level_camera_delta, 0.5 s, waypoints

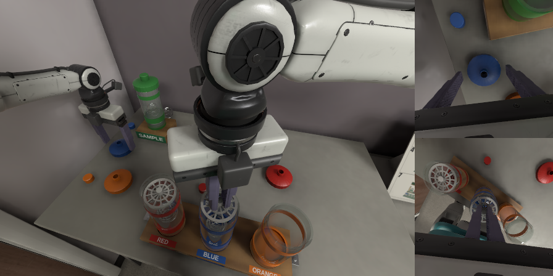R 21 297 140, 0 100 0, 98 0 21, 12. L -332 478 448, 0 100 0, 95 0 -31, 104. Base. Head 3 45. Camera 513, 0 71 70, 100 0 0

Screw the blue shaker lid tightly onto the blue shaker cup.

R500517500500500500488 L500520500500500500466 B500500500
